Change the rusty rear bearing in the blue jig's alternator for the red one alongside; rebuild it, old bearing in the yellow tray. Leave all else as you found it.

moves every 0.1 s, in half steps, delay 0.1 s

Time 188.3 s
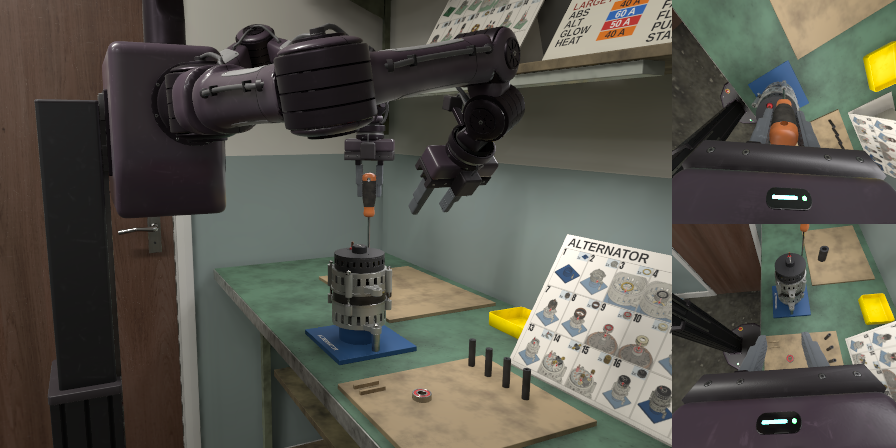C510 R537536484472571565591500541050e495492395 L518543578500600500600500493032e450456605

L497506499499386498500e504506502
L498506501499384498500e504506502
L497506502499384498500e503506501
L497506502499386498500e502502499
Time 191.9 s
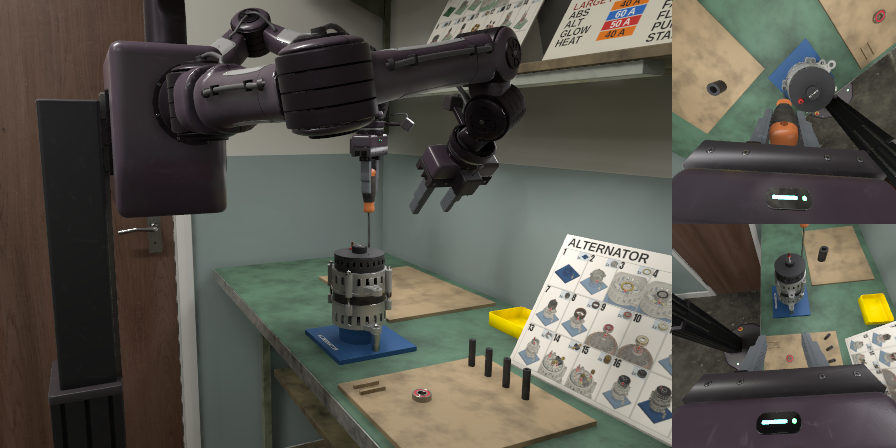C510 R537536484472571565591500541050e495492395 L518540578500600500449500414032e448448601

L496498501500602500500
L496500501498564501500e504504499
hold
hold
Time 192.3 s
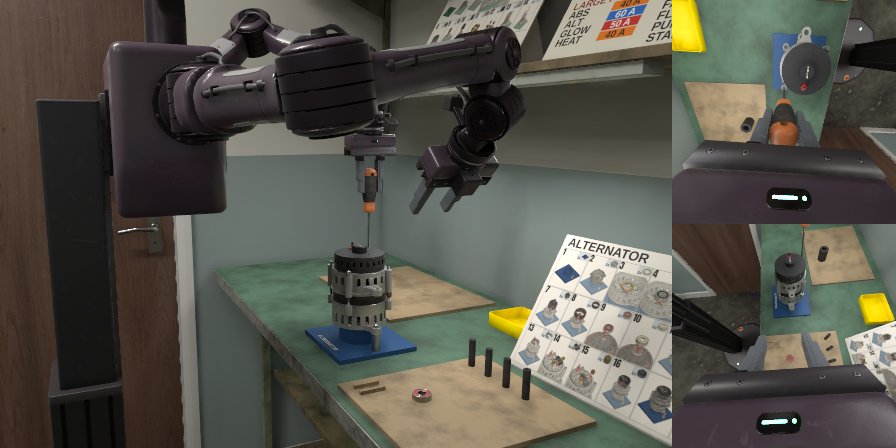C510 R537536484471571565591500541050e495492395 L518540578500600500406500465032e448448601

hold
L497504502
L497510502
L497512502
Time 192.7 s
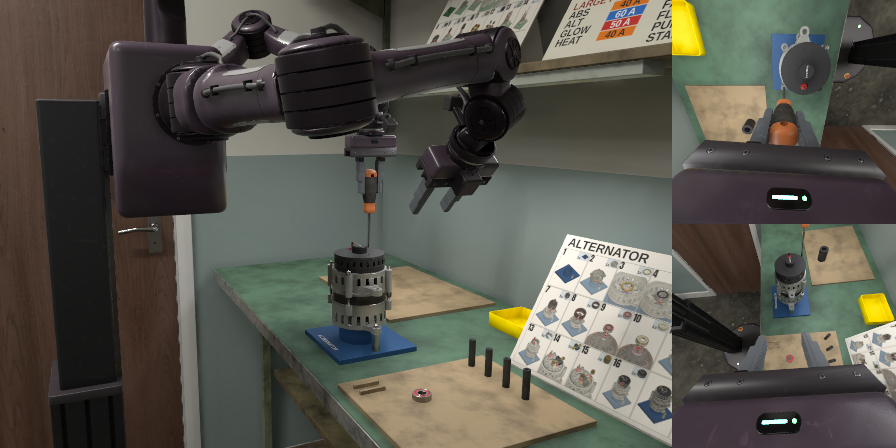C510 R537536484472571565591500541050e495492395 L518541578500600500406500466032e448449601

L497512502499494498500
L497508502499454498500
L496506501500410500500
L497506502500388500500
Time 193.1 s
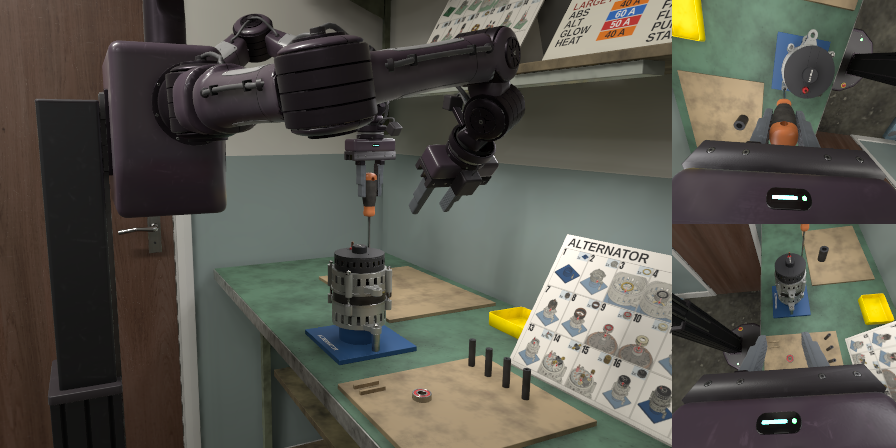C510 R537536484472571565591499541050e495492395 L518543578500600500417500445032e449450602

L497506502499384498500
L497506502499384498500e506524513
L496506501500386500500e506508501
L496506501500386500500e506506501
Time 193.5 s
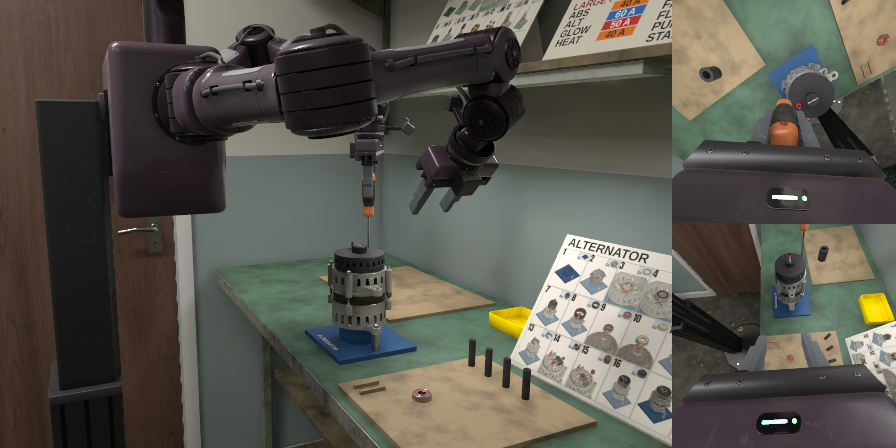C510 R537536484472571565591500541050e495492395 L518543578500600500477500403032e450455606

L496506501500384500500e504504499
L497506502499384498500e506508501
L498506501499384498500e504504499
L498506501500384500500e504506499
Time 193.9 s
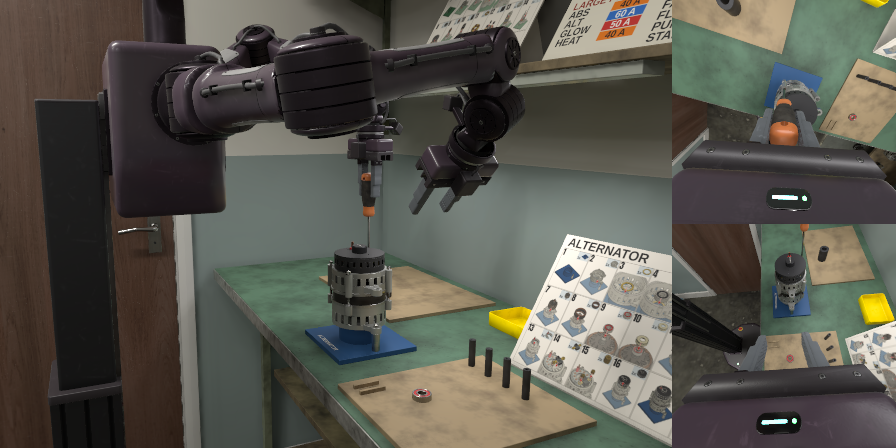C510 R537536484472571565591500541050e495492395 L518543578500600500559500419032e450456606

L497506499500386500500e503504498
L496506501502384499500e502502499
L496506501501384497500e503502501
L497506502499386498500e504504502
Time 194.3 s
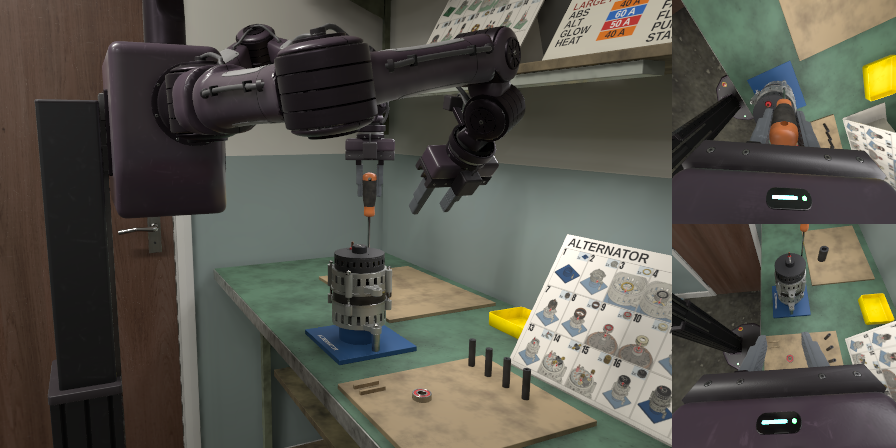C510 R537536484472571565591499541050e495492395 L518543578500600500600500504032e450455605

L497506502499384498500e504504499
L498506501500384500500e504506499
L498506501500384500500e506506498
L497506502500384500500e504506499
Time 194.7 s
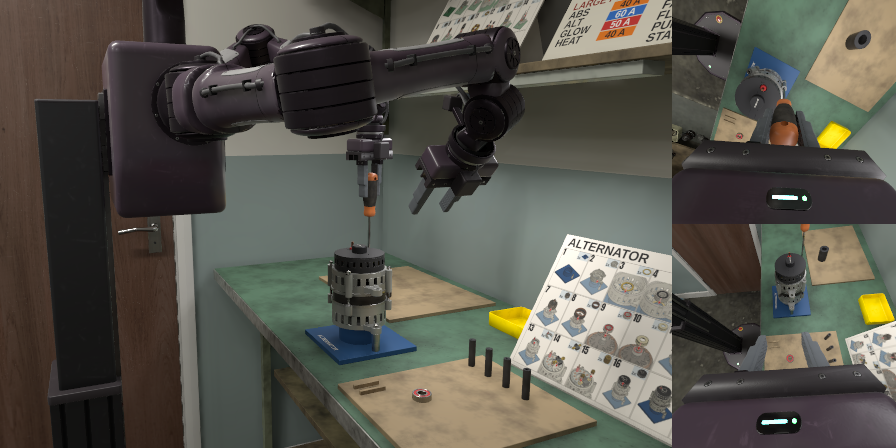C510 R537536484472571565591500541050e495492395 L518542578500600500562500579032e450456605

L497506502499386498500e503504501
L497506502499386498500
L497506502500392500500e506508501
L497506502500432500500
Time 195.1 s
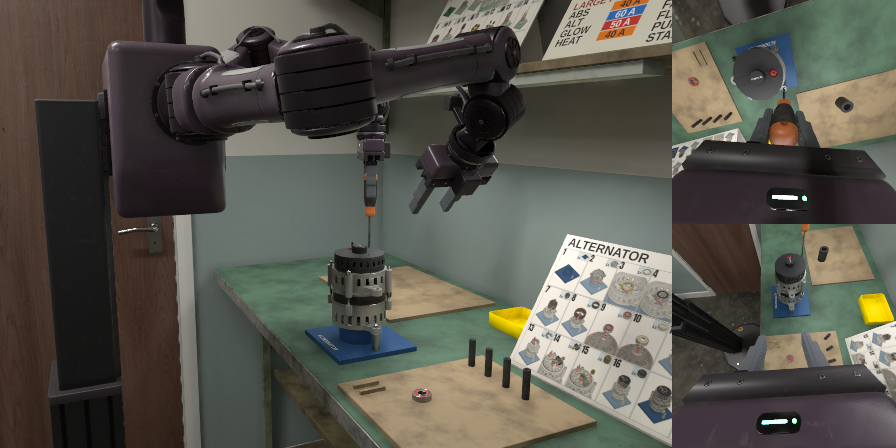C510 R537536484472571565591499541050e495492395 L518542578500600500481500598032e450457606

L497506502500476500500
hold
hold
L496496501501506497500e499492496
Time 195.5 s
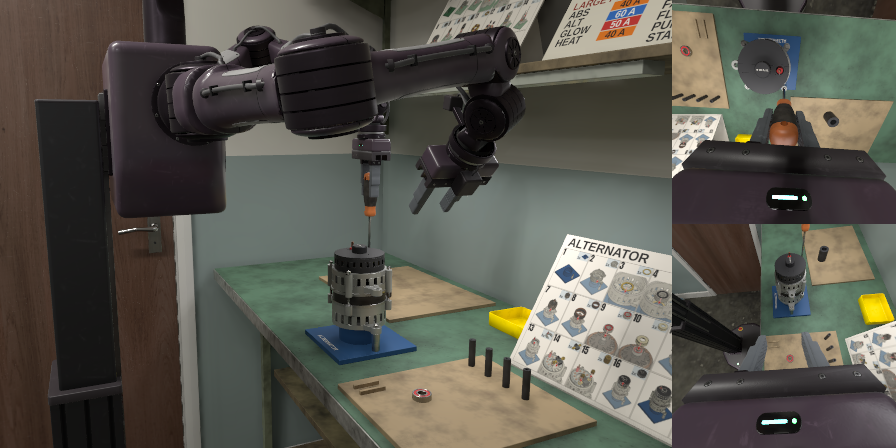C510 R537536484472571565591500541050e495492395 L518542578500600500462500592032e450456606

L496488501499512498500
L497484502500524500500
L494486502500540500500
L496492501500570500500
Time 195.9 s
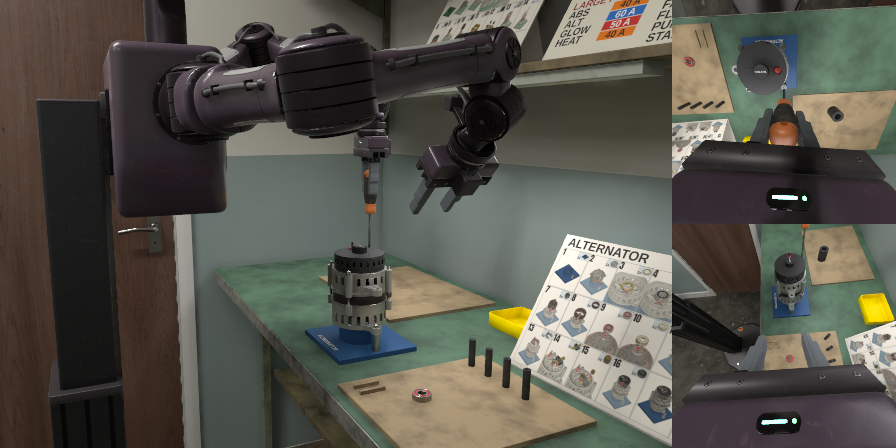C510 R537536484471571565591500541050e495492395 L518541578500600500476500597032e449454605

L496496501500594500500e499480481
L496498501502606499500
L496498501502608499500
L497498502500608500500
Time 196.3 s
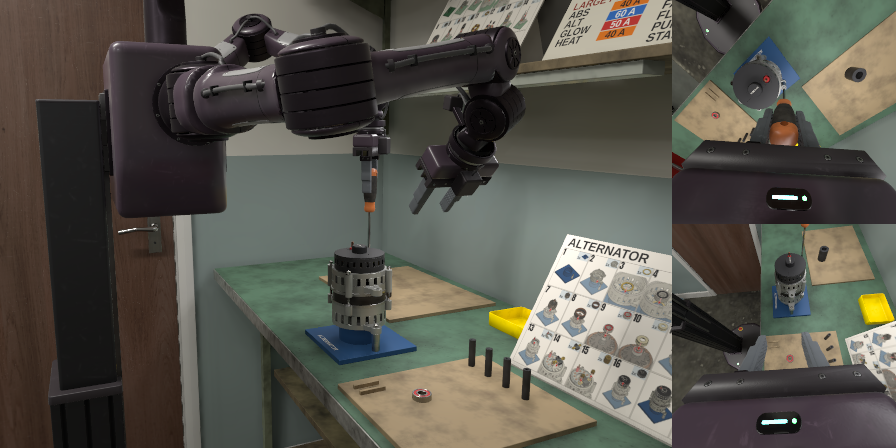C510 R537536484471571565591500541050e495492395 L518540578500600500545500589032e448450602

L497498502500608500500e504496492
L497498502500608500500e506504498
L496500501500608500500
L496500501500610500500e504500495
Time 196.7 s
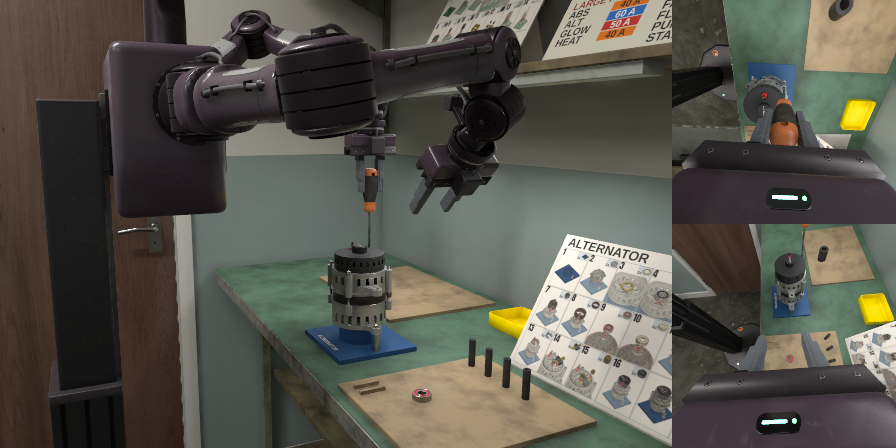C510 R537536484472571565591500541050e495492395 L518540578500600500593500538032e448449601

L497498499500610500500e507506500
L498498501500608500500
L497498502500608500500e504502499
L496498501499610498500
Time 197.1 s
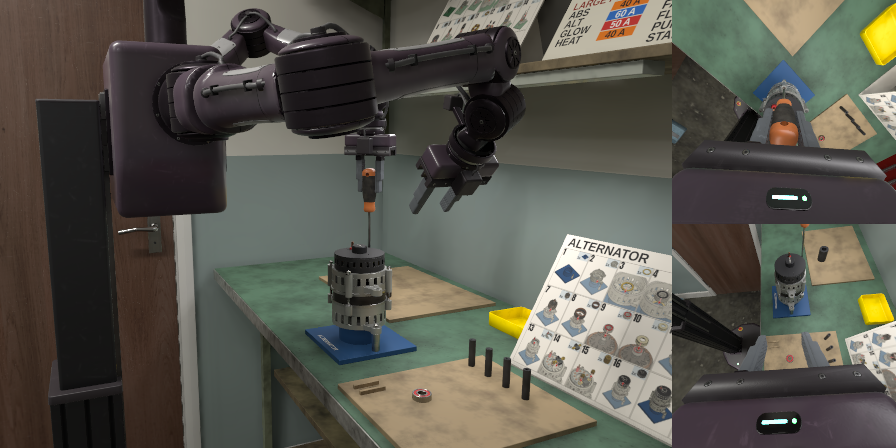C510 R537536484472571565591499541050e495492395 L518540578500600500590500457032e448448600

L497500502499610498500e504504499
L497498502500608500500e507508500
L496498501500608500500
L496498501500608500500e505500494
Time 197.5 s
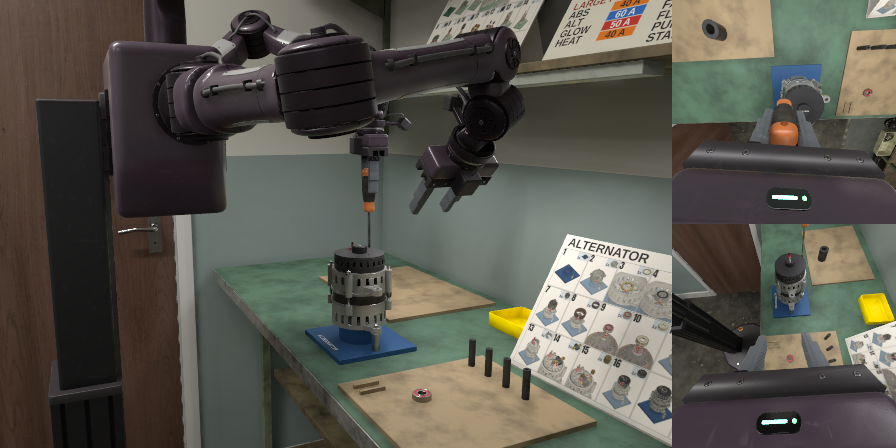C510 R537536484472571565591500541050e495492395 L518540578500600500519500402032e448448601

L497498499500610500500e507502495
L498498501500608500500e507506500
L497498502500608500500
L496500501500610500500e505502497
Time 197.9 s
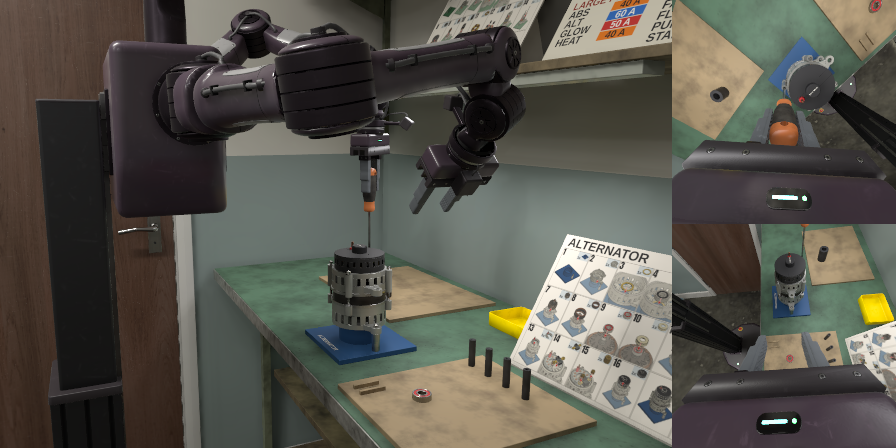C510 R537536484472571565591499541050e495492395 L518540578500600500441500419032e448448601

L496498501500602500500e506506501
L496498501500562500500
L497498502500522500500
hold
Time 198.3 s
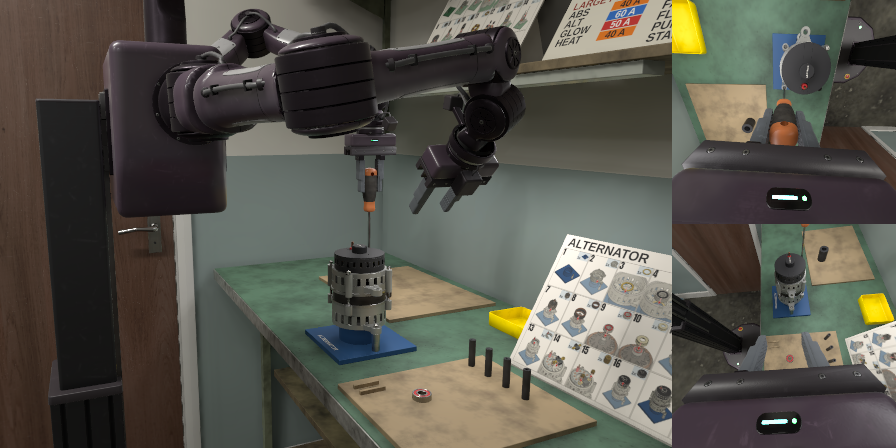C510 R537536484472571565591500541050e495492395 L518540578500600500406500465032e448448601

hold
L497506499
L496512498
L496514501
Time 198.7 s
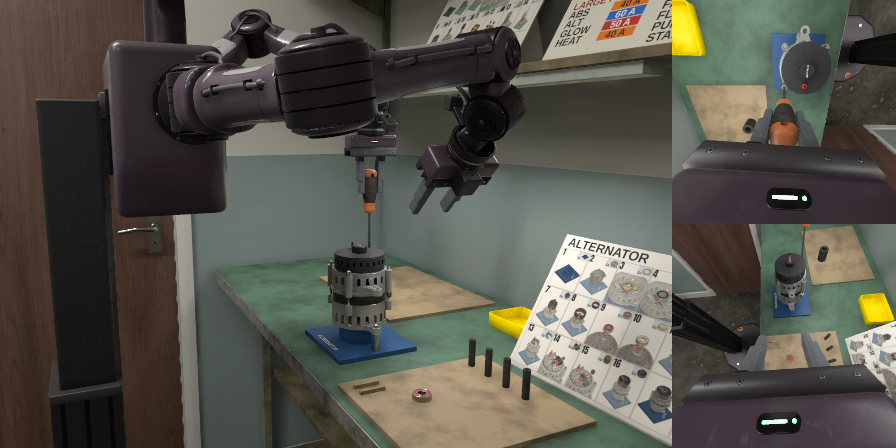C510 R537536484472571565591500541050e495492395 L518541578500600500406500466032e448448601

L497510502499492498500
L496508501499452498500
L497506499499410498500
L498506501497390499500
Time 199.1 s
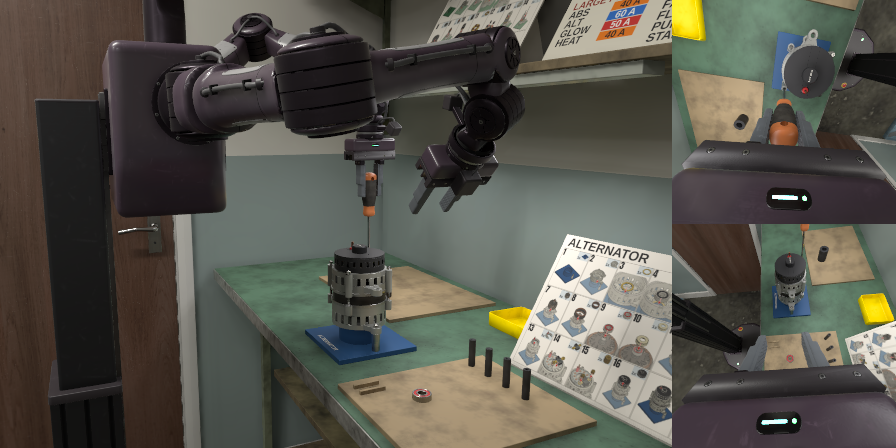C510 R537536484472571565591499541050e495492395 L518542578500600501417501444032e449450602

L498506501497386499500
L497506502499384498500
L496506501500384500500e505510504
L496506501500384500500e503502498
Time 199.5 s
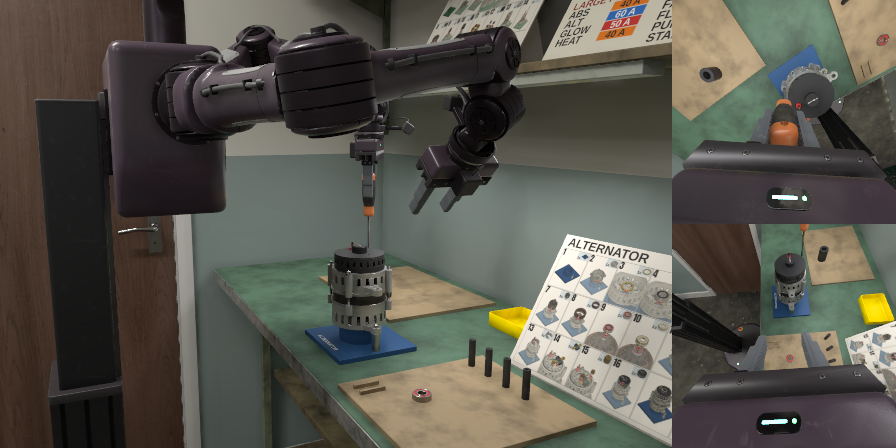C510 R537536484472571565591500541050e495492395 L518542578500600500488500401032e450456606

L496506501500384500500e502500496
L496506501499386498500e504506499
L496506501499386498500e504504499
L496506501497384499500e506508501
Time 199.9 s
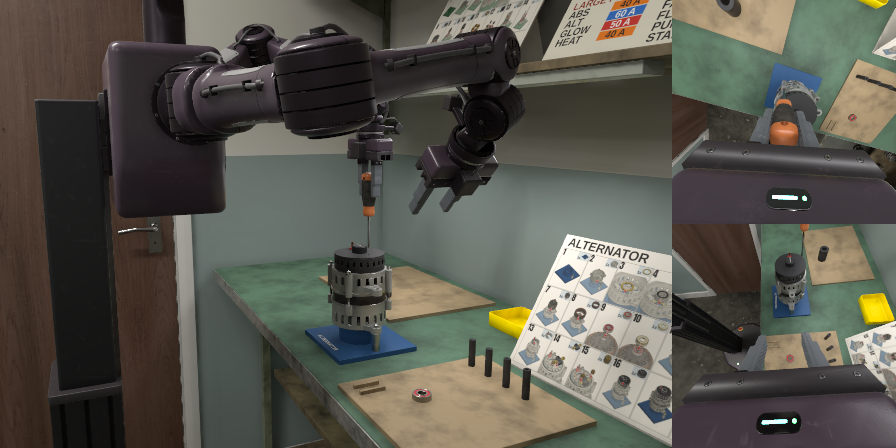C510 R537536484472571565591499541050e495492395 L518542578500600501568500426032e450455605

L497506499497384499500e506504498
L497506499498386501500
L497506499499386498500e504506499
L496506501499384498500e501498497
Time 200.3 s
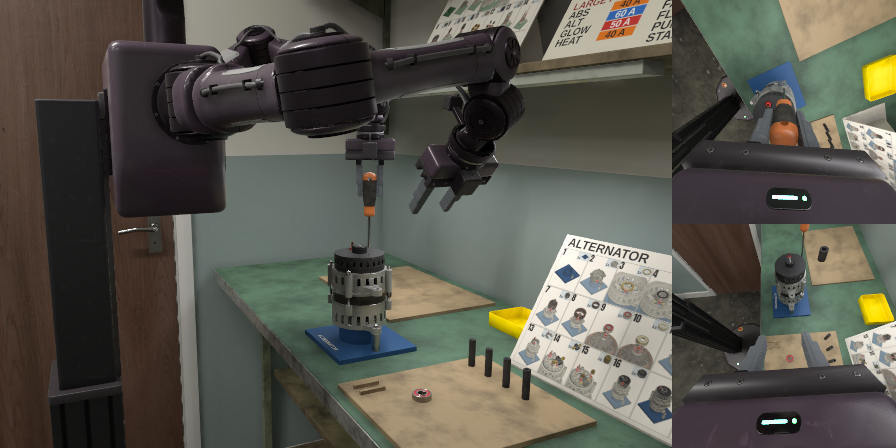C510 R537536484472571565591499541050e495492395 L518542578500600501600500493032e450456606

L496506501499384498500e502500499
L497506499499386498500e506506501
L498506501497386499500e506506501
L498506501497384499500e504506499
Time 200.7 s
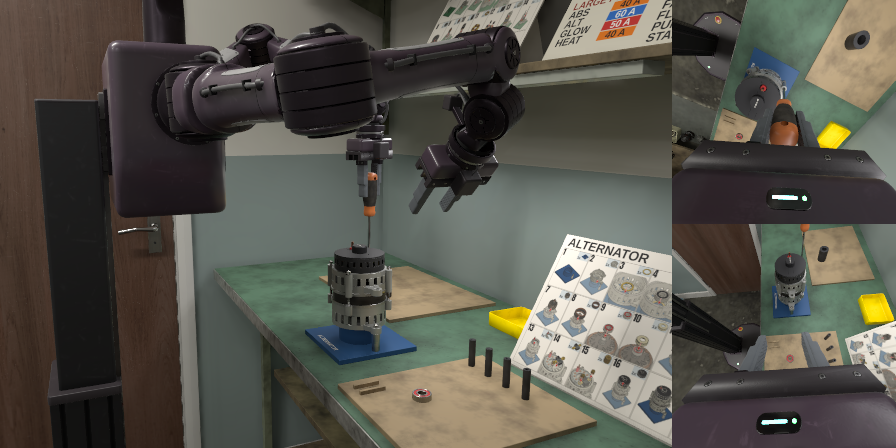C510 R537536484472571565591499541050e495492395 L518542577500600501570499571032e450455605

L496506501499384498500e503506501
L496506501499384498500
L497506502499392498500e507516507
L497506502497434499500
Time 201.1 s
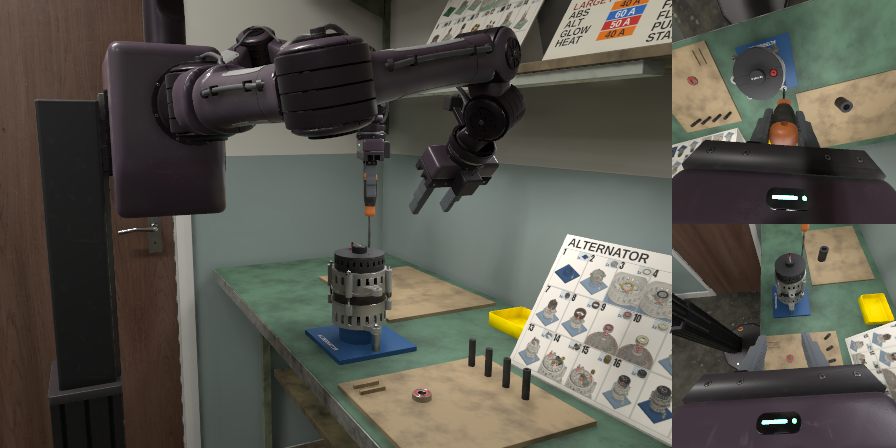C510 R537536484472571565591500541050e495492395 L518542577500600501490499600032e450456606

L496506501500476500500
hold
hold
L497496502497506499500
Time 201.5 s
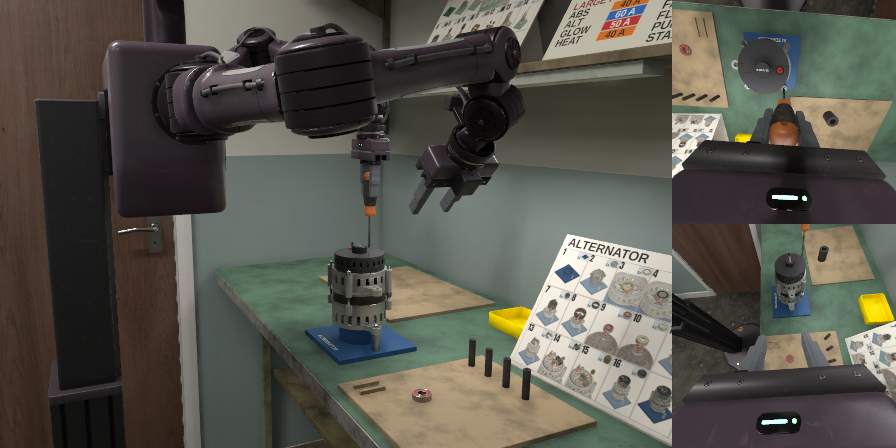C510 R537536484472571565591499541050e495492395 L518542577500600501462499592032e450457606

L497488502497514499500
L496484501500526500500
L494486499502540499500e501482484
L494492499500568500500e500480483
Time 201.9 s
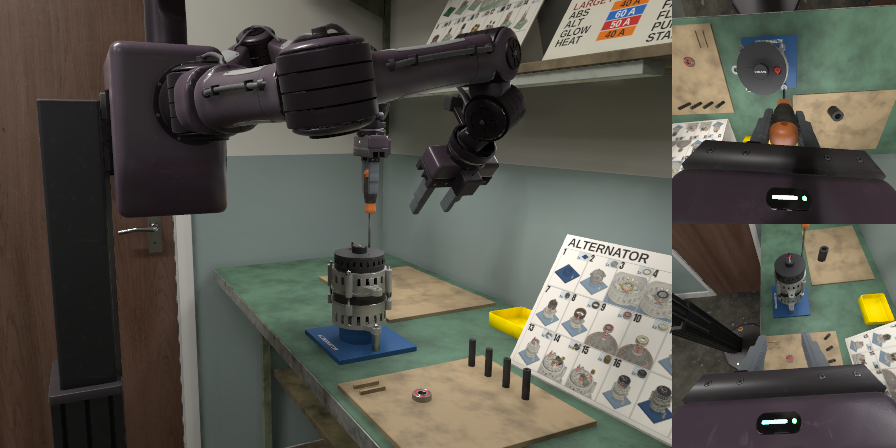C510 R537536484471571565591500541050e495492395 L518541578500600500472500596032e450456606

L496496501500594500500e500480483
L497498502500606500500
L497498502500608500500
L497500502500608500500e500480478
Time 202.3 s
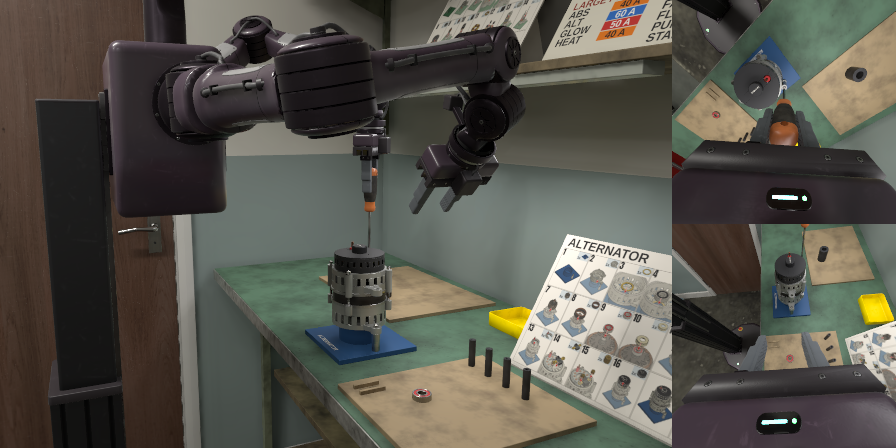C510 R537536484472571565591499541050e495492395 L518540577500600500545500589032e448451603

L497498502502608499500e501488487
L496498501500610500500
L496498501500608500500e505502497
L497498502500608500500
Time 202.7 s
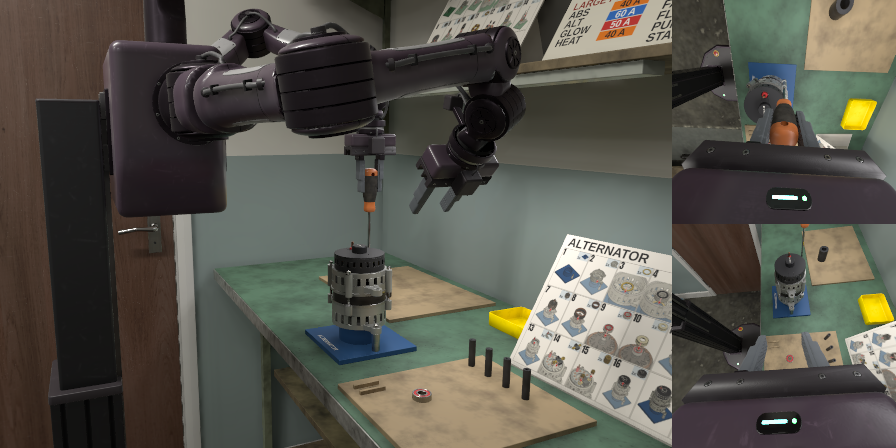C510 R537536484472571565591500541050e495492395 L518540578500600500593500537032e448448601

L497500502500608500500e505502497
L497498499499610498500e506506501
L496498501499610498500
L497498502500608500500e506504498
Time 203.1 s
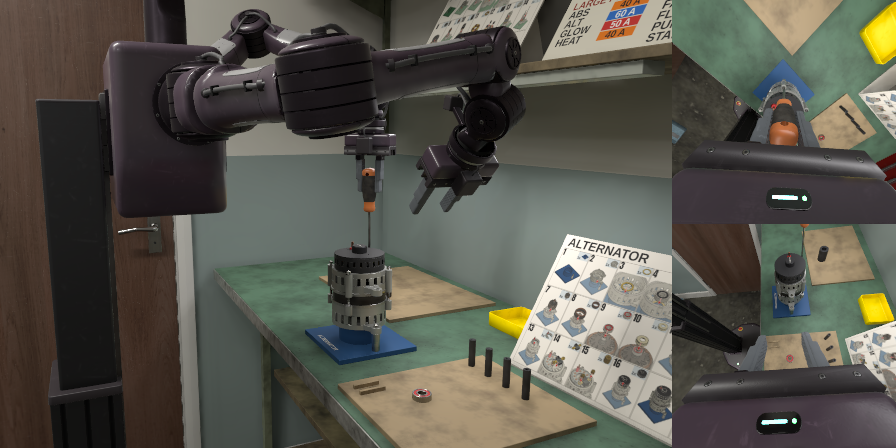C510 R537536484471571565591500541050e495492395 L518540577500600500590500457032e448448601

L496498501500608500500
L496500501500608500500e506504498
L497498502500610500500e507508500
L497498502500610500500
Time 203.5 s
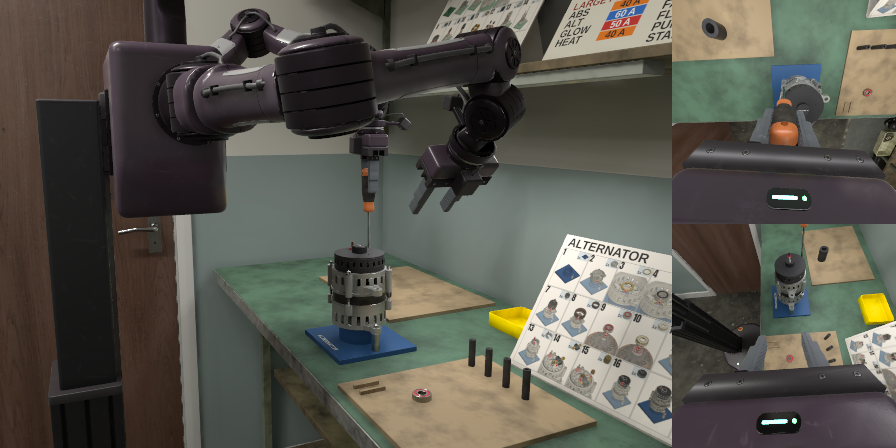C510 R537536484472571565591499541050e495492395 L518540577500600500529500404032e447448601

L497498502500608500500e506504498
L497498499499608498500
L497500499499608498500e506502498
L496498501500610500500e507502495
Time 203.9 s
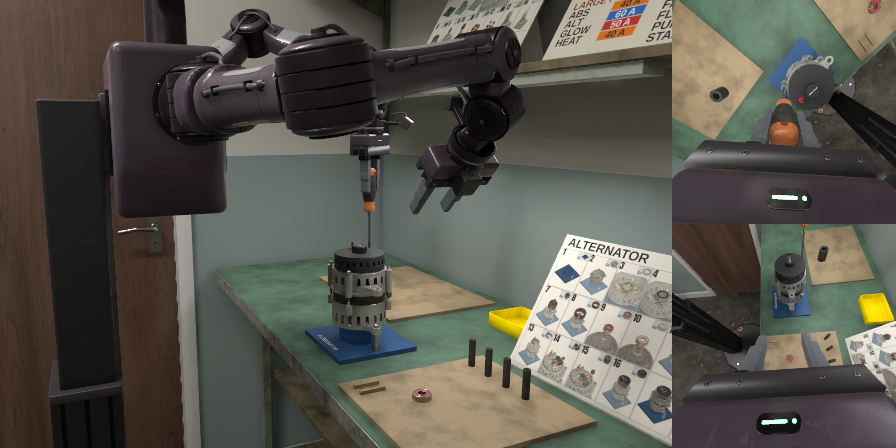C510 R537536484472571565591500541050e495492395 L518540578500600500441500419032e447448601

L496498501500602500500e508506497
L497498502500562500500
L497500502500522500500
hold
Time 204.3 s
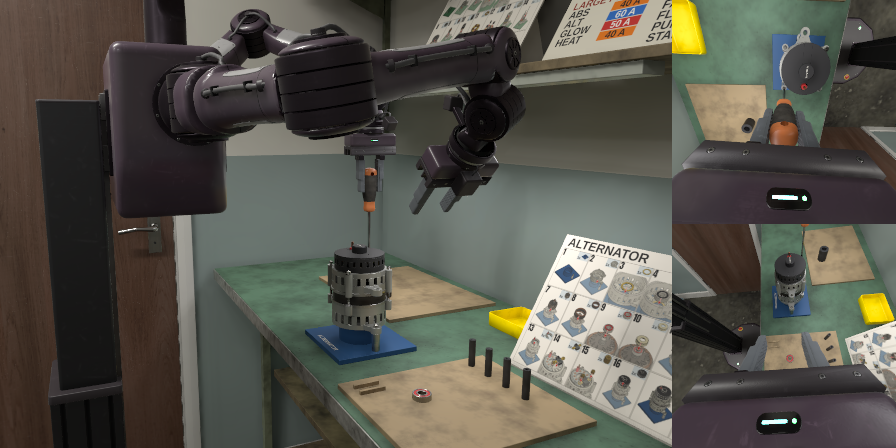C510 R537536484471571565591500541050e495492395 L518540578500600500406500466032e447448601

hold
L496504501
L496510501
L497512502
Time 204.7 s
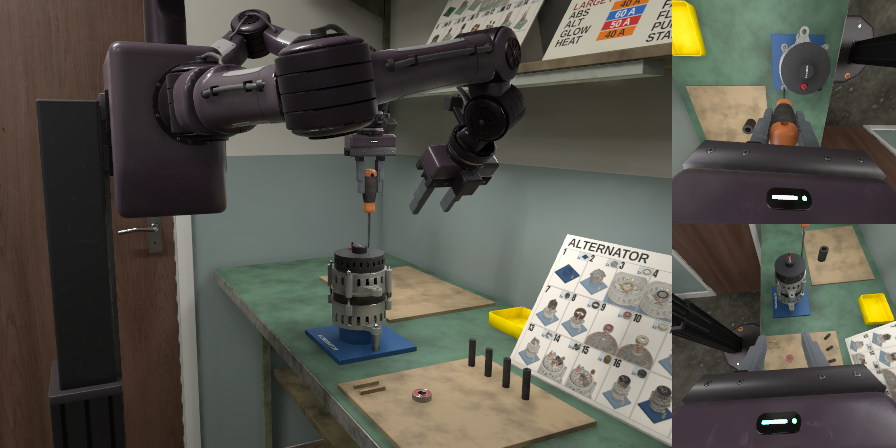C510 R537536484472571565591500541050e495492395 L518541578500600500406500466032e448448601

L497512502500492500500
L497508502500452500500
L496506501500410500500
L496506501499390498500
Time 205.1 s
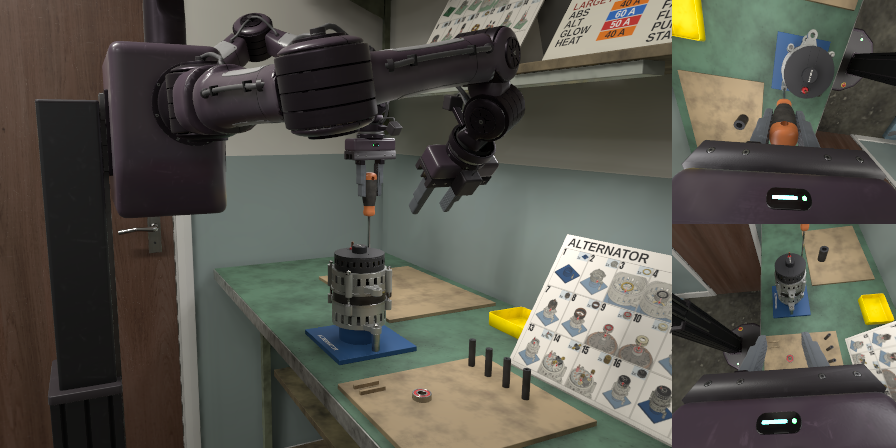C510 R537536484472571565591499541050e495492395 L518542578500600500417500444032e449450602

L497506502499386498500
L497506502499384498500e509524513
L497506502499384498500e505510504
L496506501499384498500e506508501
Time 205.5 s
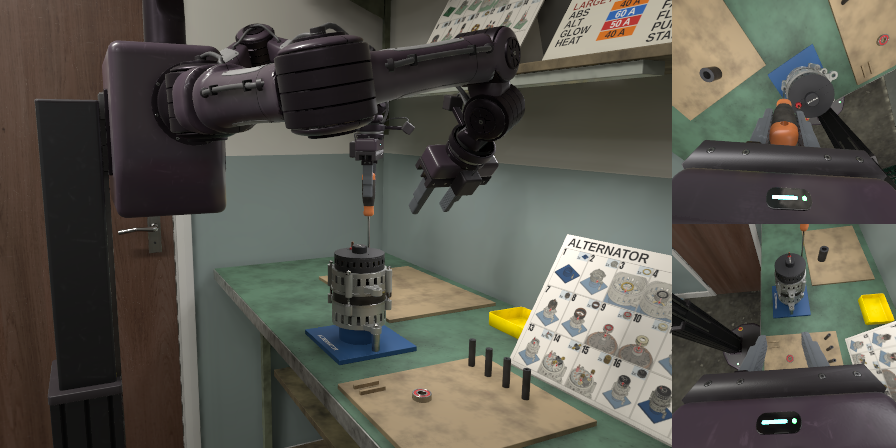C510 R537536484472571565591499541050e495492395 L518542578500600500488500401032e450455605

L496506501500386500500e504504499
L496506501500386500500e506506501
L496506501500384500500e504504499
L497506502499384498500e504506499
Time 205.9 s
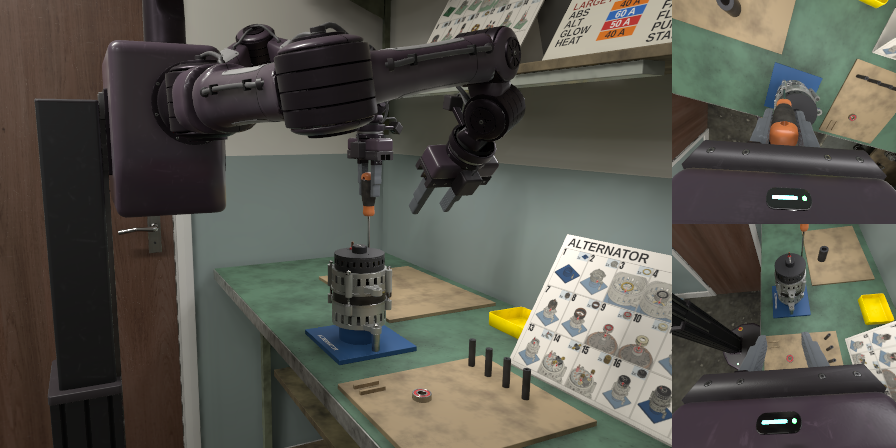C510 R537536484472571565591499541050e495492395 L518542578500600501568500426032e450455606

L497506502499386498500e503504498
L497506502499386498500e505502497
L497506499500384500500e506504498
L498506501500384500500e506504498
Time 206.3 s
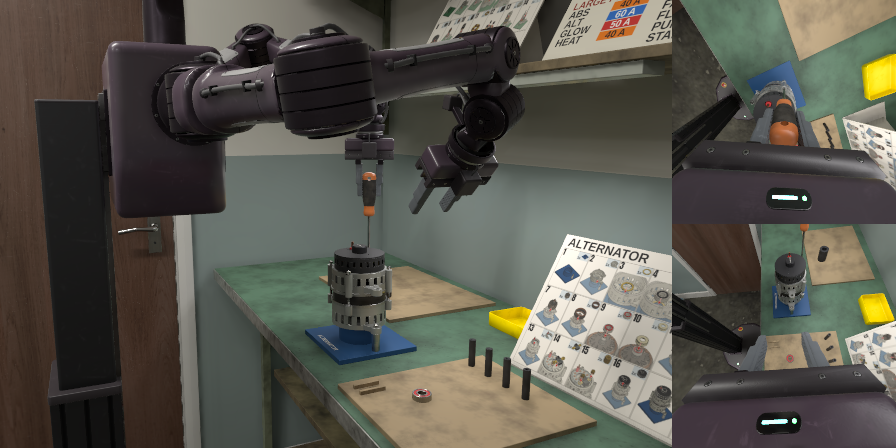C510 R537536484472571565591499541050e495492395 L518542578500600500600500504032e449455606

L497506502499384498500e504504499
L496506501499384498500e503504501
L496506501499386498500e504506499
L497506502499386498500e504506499
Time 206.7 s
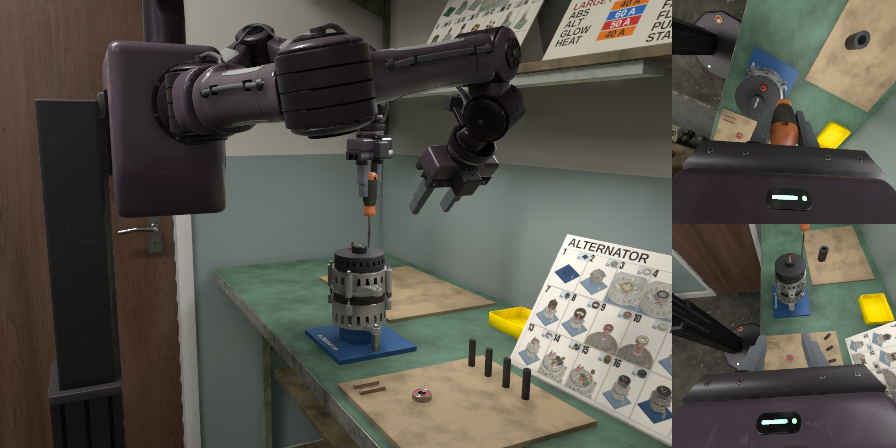C510 R537536484472571565591499541050e495492395 L518542578500600500570500572032e450455605

L497506502497384499500e506506501
L498506501500384500500
L497506499500394500500e507508500
L497506502499432498500e502498496
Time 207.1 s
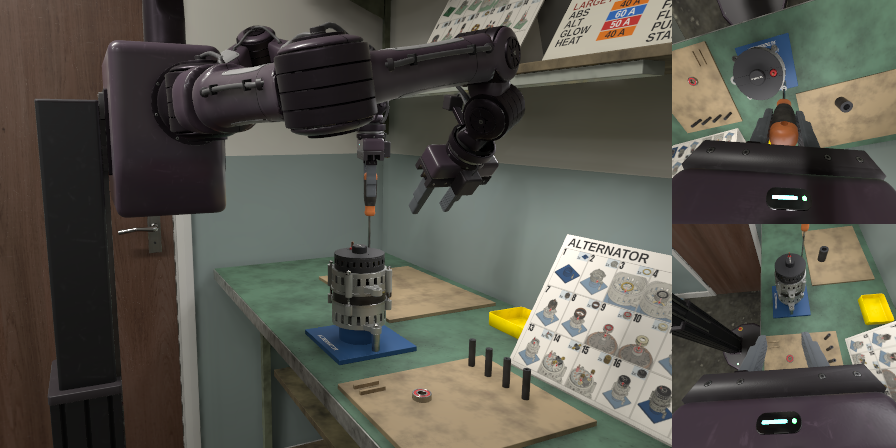C510 R537536484472571565591499541050e495492395 L518542577500600501481499598032e450456606

hold
hold
hold
L497496502500504500500
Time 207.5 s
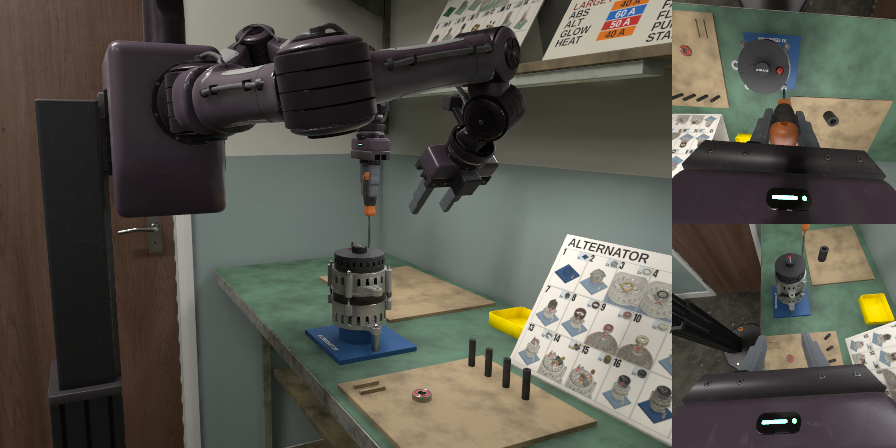C510 R537536484472571565591499541050e495492395 L518542578500600500462500592032e450455606

L496488501500512500500
L496484501500526500500
L496486501500542500500
L496490501500568500500e500482486
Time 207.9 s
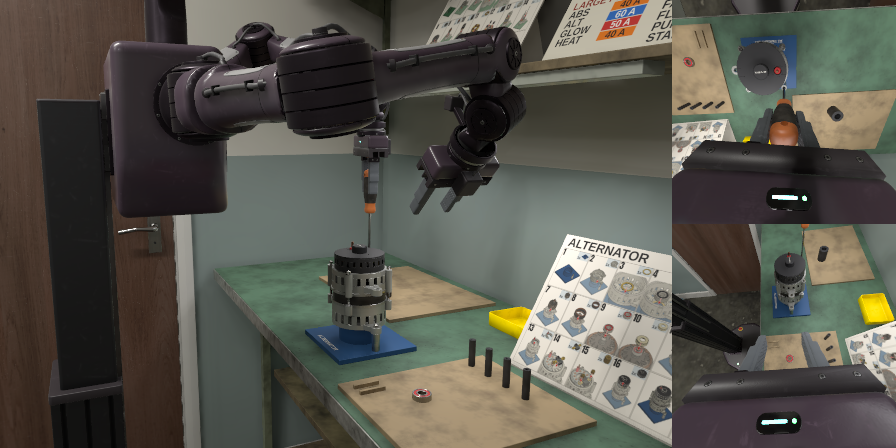C510 R537536484471571565591500541050e495492395 L518540578500600500476500597032e449454605

L496496501500594500500e499478481
L496498501500606500500
L496500501500608500500e498480480
L497498502499608498500e501490487
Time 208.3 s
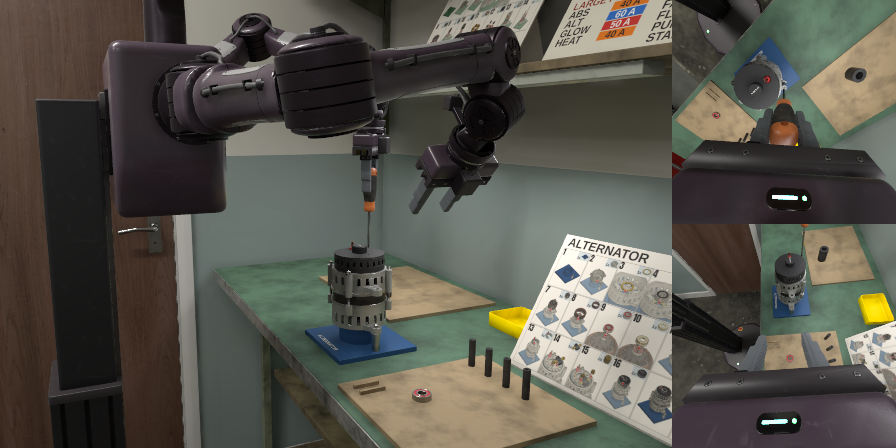C510 R537536484472571565591500541050e495492395 L518540578500600500545500589032e448450602

L496498501500608500500e504498495
L497498502500608500500e506504498
L497500502500610500500
L497500502500610500500e504500495
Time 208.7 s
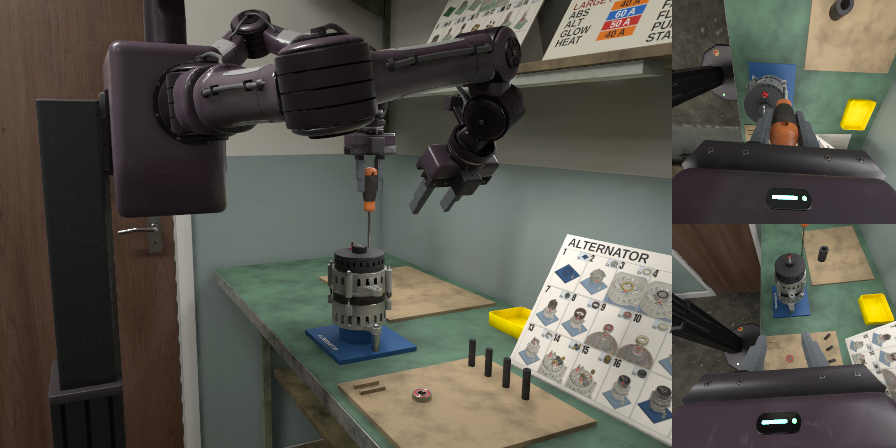C510 R537536484471571565591500541050e495492395 L518540578500600500596500528032e447448601

L497498499502608499500e506504501
L496498501499608498500
L496498501500610500500e504504499
L497498502500610500500
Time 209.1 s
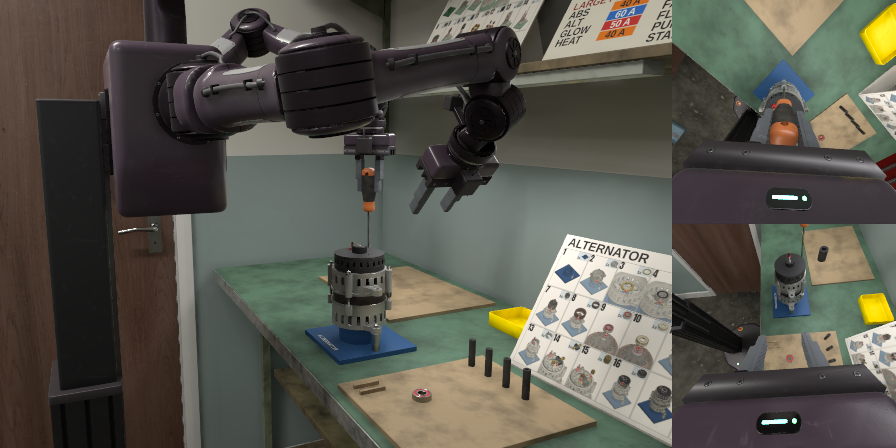C510 R537536484472571565591500541050e495492395 L518540578500600500590500457032e447448601

L497500502500608500500e508504497
L498498501500608500500e506506501
L497498499500608500500
L496498501500610500500e504500495
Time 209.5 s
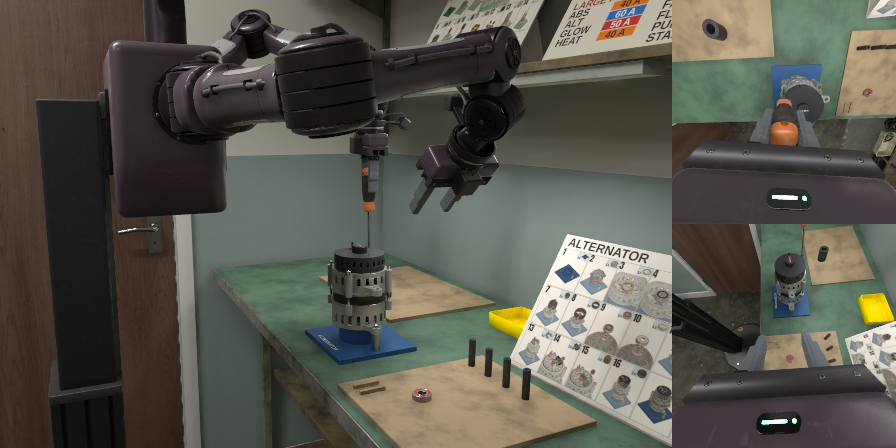C510 R537536484472571565591499541050e495492395 L518540578500600500529500404032e448448601

L496498501499610498500
L497500502500608500500e506506501
L497498502500608500500
L497498502500610500500e506504498
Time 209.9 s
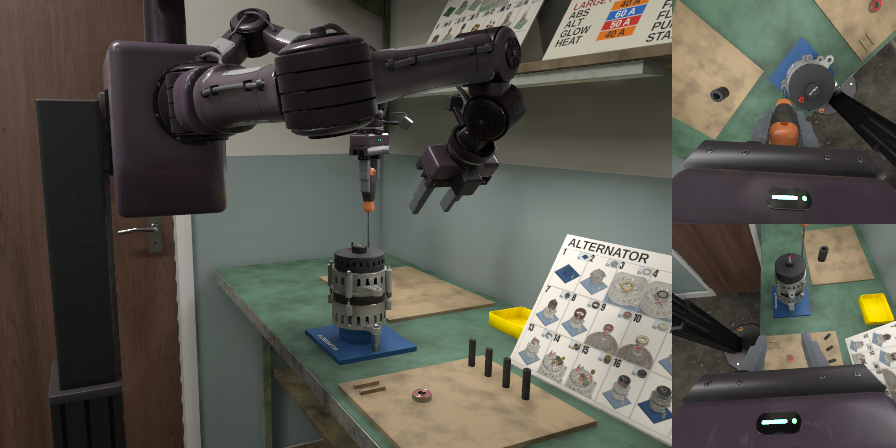C510 R537536484472571565591499541050e495492395 L518540578500600500441500419032e447448601

L496498501500602500500e506506498
L496500501500562500500
L497498499500522500500
hold
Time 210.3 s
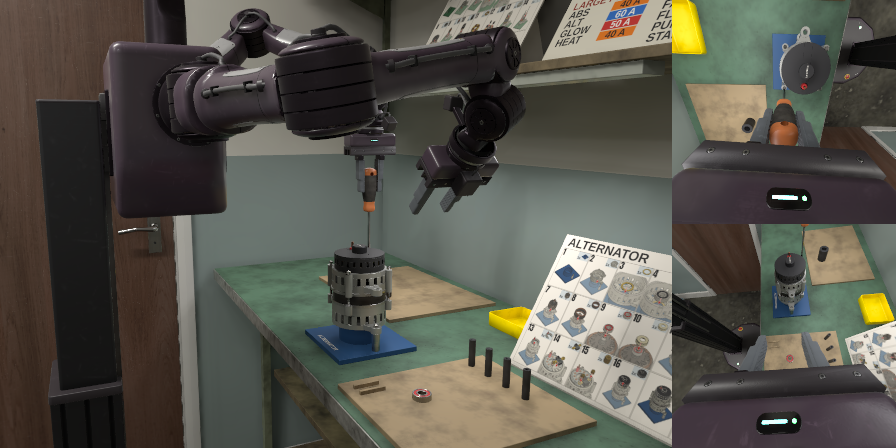C510 R537536484471571565591500541050e495492395 L518540578500600500406500466032e447448601

hold
L495506503
L495512503
L497514502
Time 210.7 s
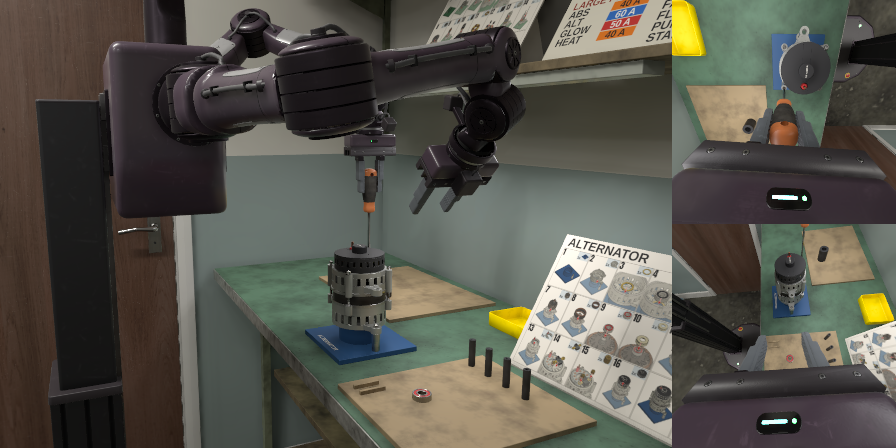C510 R537536484472571565591500541050e495492395 L518541578500600500406500466032e447448601

L497512502500492500500
L496506501500452500500
L496506501500410500500
L497506502500390500500
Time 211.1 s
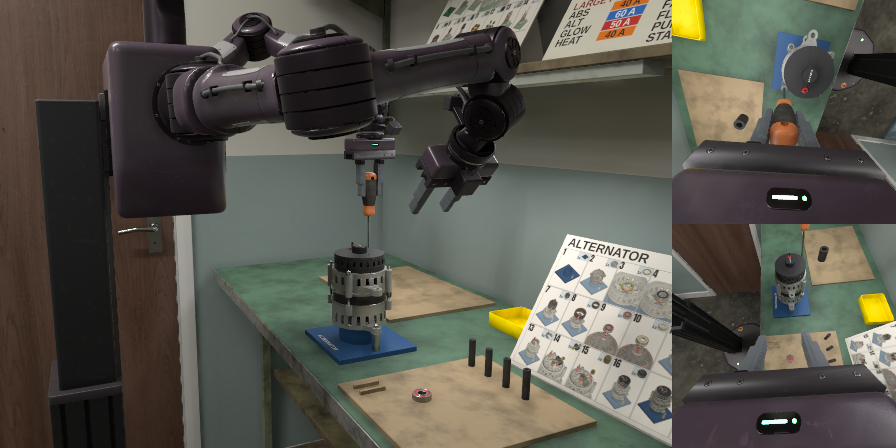C510 R537536484472571565591499541050e495492395 L518542578500600500417500444032e448450602

L497506502499386498500
L495506503499386498500
L497506502499384498500e506512505
L497506502500384500500
